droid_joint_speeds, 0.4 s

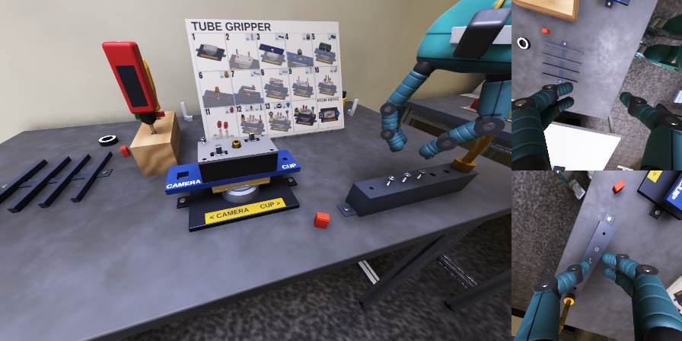R joints 73 67 -61 115 87 -89 18, 406 -219 117, 0 0 -100, 70 71 0, 16, tips 0 -17 146, 12 16 146, -12 16 146. L joints 125 99 -101 124 -66 89 -106, 332 328 277, 0 -1 -100, -88 -47 0, 66, tips 0 42 142, 12 -41 143, -12 -41 142. Torso joints 484. Base. Head 0 38. Camera 195 0 233, 79 0 -61, 0 -100 0

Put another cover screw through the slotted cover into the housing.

[0.02, 0.00, -0.09, 0.01, -0.04, 0.07, 0.03, 0.87, 0.000, 0.000, 0.000, 0.000, 0.000, 0.000, 0.000, 0.000, 0.000, 0.02, 0.01, 0.01, 0.01, 0.01, 0.02, 0.01, 0.48, 0.000, 0.000, 0.000, 0.000, 0.000, 0.000, 0.000, 0.000, 0.000, -0.004, 0.000, 0.000, 0.000, 0.00, 0.00]
